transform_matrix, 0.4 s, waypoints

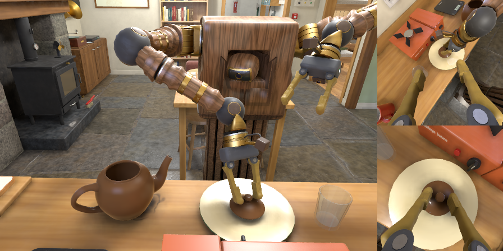R 540 -52 54, 54 20 -82, 34 -94 0, 35. L 428 83 251, 52 -48 -71, -67 -74 0, 70. Camera 1020 -188 481, -89 -1 -45, -2 100 1
right matrix: 0.770 0.342 0.539 0.540 0.280 -0.940 0.196 -0.052 0.573 0.000 -0.819 0.054; gripper: 0.035
left matrix: 0.521 -0.673 0.525 0.428 -0.475 -0.740 -0.476 0.083 0.709 -0.001 -0.706 0.251; gripper: 0.070

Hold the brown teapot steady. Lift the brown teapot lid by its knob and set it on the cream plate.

right matrix: 0.770 0.342 0.539 0.540 0.280 -0.940 0.198 -0.052 0.574 -0.002 -0.819 0.055; gripper: 0.070
left matrix: 0.522 -0.673 0.525 0.428 -0.475 -0.740 -0.476 0.083 0.708 -0.001 -0.706 0.251
